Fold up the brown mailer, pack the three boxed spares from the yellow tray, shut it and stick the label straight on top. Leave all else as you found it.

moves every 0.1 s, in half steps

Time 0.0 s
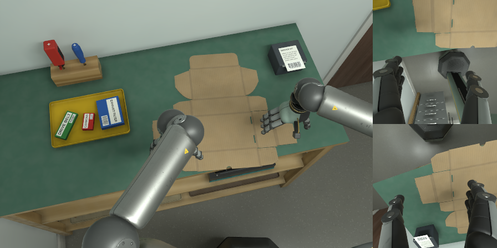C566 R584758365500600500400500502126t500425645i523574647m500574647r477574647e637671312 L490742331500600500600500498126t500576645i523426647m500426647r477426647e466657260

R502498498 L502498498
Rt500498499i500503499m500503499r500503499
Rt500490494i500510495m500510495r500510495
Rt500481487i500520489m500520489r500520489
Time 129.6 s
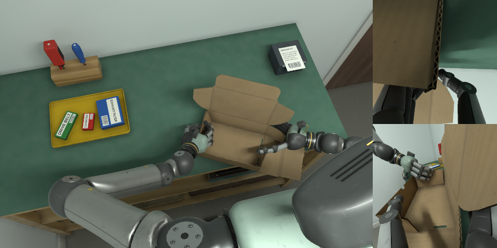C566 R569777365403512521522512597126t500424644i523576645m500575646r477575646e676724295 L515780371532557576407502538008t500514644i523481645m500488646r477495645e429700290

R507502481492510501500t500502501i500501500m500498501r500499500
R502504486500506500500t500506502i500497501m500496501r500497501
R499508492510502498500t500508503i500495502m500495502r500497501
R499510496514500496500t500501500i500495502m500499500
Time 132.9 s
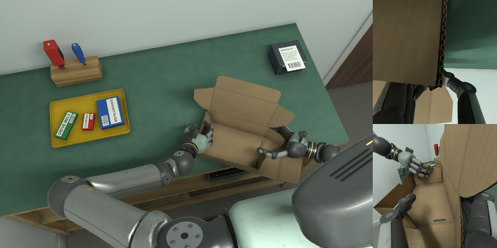C566 R571780361405511530531506595085t500451647i523561649m500554648r477560649e677724289 L514780371532558575407501538009t500515645i523481646m500488647r477496645e429700290

Rt500507500i500495500m500492500r500496500 Lt500496498m500505498
Rt500485498i500501498m500510499r500502498 Lt500495498i500501500
R500498498m500514499 Lm500504499
Ri500503498m500512499 Lt500496498i500501499
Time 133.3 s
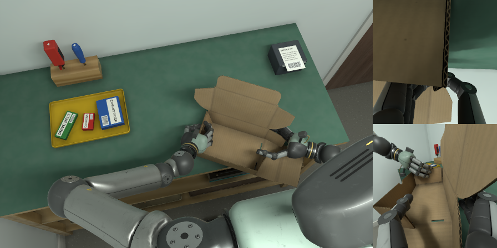C566 R571780361405511530531506595102t500441646i523560647m500561647r477560647e677724289 L514780371532558575407501538009t500515645i523481646m500488647r477495645e429700290

Rm500503499r500502499
Lt500496499
L500498498
hold
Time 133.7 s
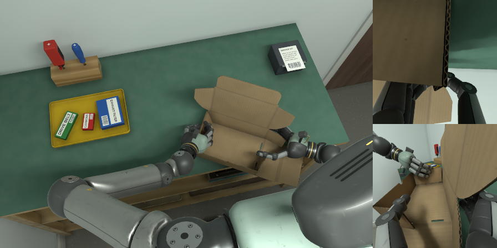C566 R571780361405511530531506595106t500438645i523561647m500562646r477561647e677724289 L514780371532558575407501538010t500516645i523481646m500488647r477495645e429700290

Lt500496499m500503499r500498501
L500500498m500504499r500499501
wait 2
R502494498490500502500t500498500i500502500m500502500r500502500
R504490499478502503500t500494500i500505500m500505500r500505500
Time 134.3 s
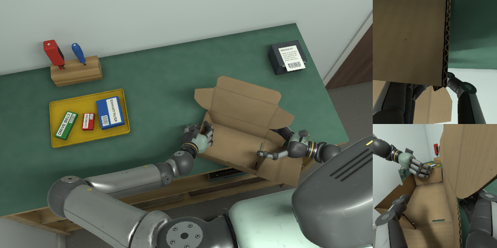C566 R571780361405512530531509595107t500437645i523562647m500562646r477562647e677724288 L514780371532558575407501538010t500516645i523481646m500488647r477494646e429700290

R504488499474502504500t500494500i500506500m500506500r500506500
R504488497476502504500t500499500i500501500m500500501r500501500
R507492495486500502500t500498500i500501500m500501500r500501500
R513500490t500495500i500504500m500504500r500504500
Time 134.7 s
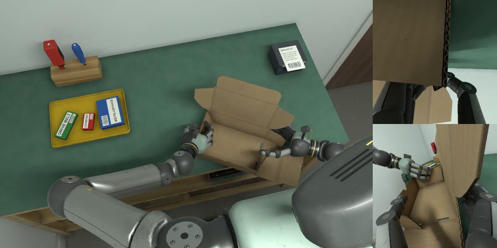C566 R572778360405514529531525592115t500433645i523566647m500566647r477566647e678722288 L514780371532558575407501538010t500516645i523481646m500488647r477494646e429700290

R514502488502500498500t500491500i500508500m500508500r500508500
R514502488501500496500t500490498i500510498m500510498r500510498
R514500488501500496500t500490496i500510496m500510496r500510496 Lt500495498
R514500488t500489494i500511494m500511494r500511494 Lt500496498
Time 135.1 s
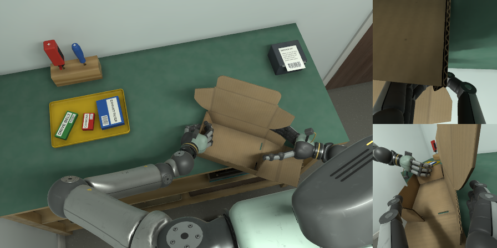C566 R576779358406516529532524592126t500422644i523577645m500577645r477577645e681720286 L514780371532558575407501538010t500516645i523481646m500488647r477494646e429700290

R512502486502498498500
R510502486501498496500t500501500i500498501m500498501r500498501
R508504487503500495500t500501500i500499501m500498501r500499501
R504506487503500495500t500497498i500502499m500502499r500502499
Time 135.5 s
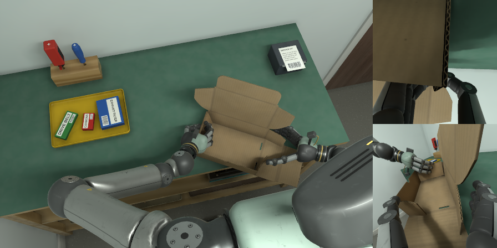C566 R578780355406519528532521592126t500418641i523581642m500581643r477581642e683718285 L514780371532558575407501538010t500516645i523481646m500488647r477494646e429700290

R498510486505500495500t500492495i500507495m500508495r500507495
R496512484507500495500t500489492i500510492m500510492r500510492
R492512485509500495500t500488491i500512492m500512492r500512492
R490512485509500495500t500488490i500513492m500513492r500513492
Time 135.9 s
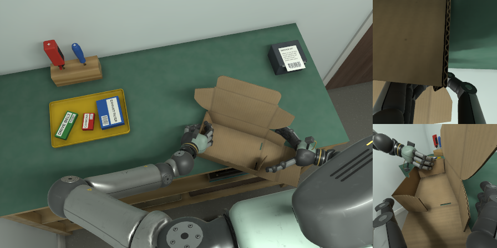C566 R577782353407521529532515593126t500408634i523591636m500591636r477591636e682718284 L514780371532558575407501538010t500516645i523481646m500488647r477494646e429700290

R490512485507500493500t500489491i500511493m500512493r500511493
R490514485507498493500t500493493i500507495m500507495r500507495
R489514483509498495500
R490512485509500495500
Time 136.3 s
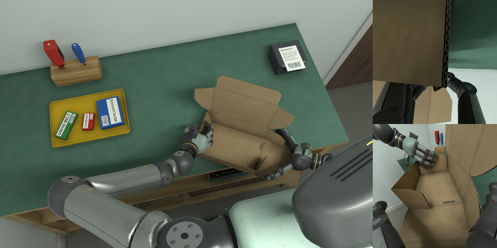C566 R575786349408524530532507594126t500399626i523602629m500602629r477601629e681719283 L514780371532558575407501538010t500516645i523481646m500488647r477494646e429700290

R495506491
R495502497
R486500502
R475500506502500500500 Lt500496499
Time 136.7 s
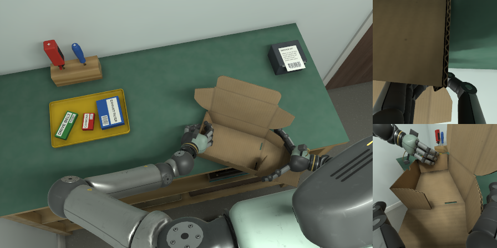C566 R573787349408524530532506594126t500398625i523602629m500603628r477602629e680720282 L514780371532558575407501538010t500516645i523481646m500488647r477494646e429700290

R471502509
R471502510502500498500m500499501 Lt500495498i500501500
R471500509502500498500 Lt500494498
R473500508 Li500502500r500501500
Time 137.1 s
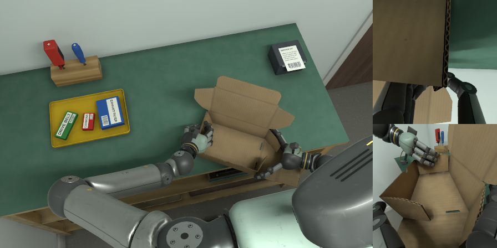C566 R566787352408524531533504594126t500398625i523602629m500602629r477602629e677724284 L514780371532558575407501538009t500515645i523481646m500488647r477494646e429700290

R483500505502500500500
hold
Lm500505499
Lt500495499m500504499
Lt500496499i500501500r500499500
hold
R502498498 Lt500495498r500501500
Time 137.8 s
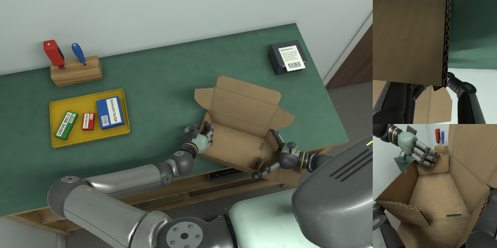C566 R565787352408524531533503594126t500398625i523602629m500602629r477602629e675726284 L514780371532558575407501538009t500515645i523481646m500488647r477494646e429700290

Lt500494498
hold
R500500500m500500499 Li500502499m500505498
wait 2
R500498498 Lm500504499
Rt500503503i500496502m500501499r500496502 Lt500495498i500501500
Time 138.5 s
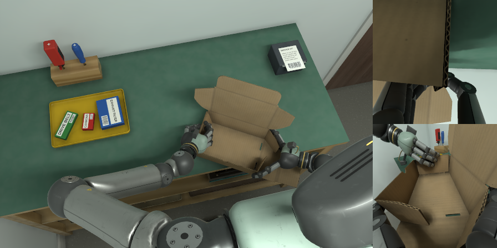C566 R565787352408524531533503594126t500398625i523602629m500599631r477602629e675725284 L514780371532558575407501538009t500515645i523482646m500488647r477494646e429700290

R502498498t500506506i500492505r500492505
Rt500510509i500490507r500490507
R502498500t500499499i500494503m500501499r500494503 Lt500494498m500505499
R502498502i500501499r500496502 Li500502500
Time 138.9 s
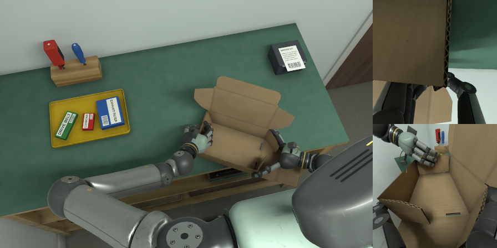C566 R565787352408524531532503595126t500401629i523594634m500599631r477592635e676725284 L514780371532558575407501538009t500515645i523482646m500488647r477494646e429700290

R502498502r500497502
R504496499t500501501i500499500m500501500r500499500 Li500502499r500501499
Rt500506505i500496502m500498502r500498501
R502498498i500497502
